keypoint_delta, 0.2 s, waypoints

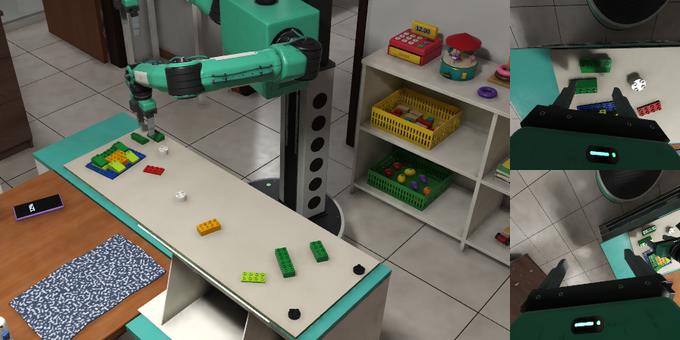R -459 900 2112, 1 100 0, 51 0 -86, 110. L -391 1154 1834, 0 100 -2, 56 -1 -83, 70. Base. Camera 1224, -1 59 81, 100 1 0

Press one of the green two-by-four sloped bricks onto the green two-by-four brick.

R500500500 L521508521514500509489500488
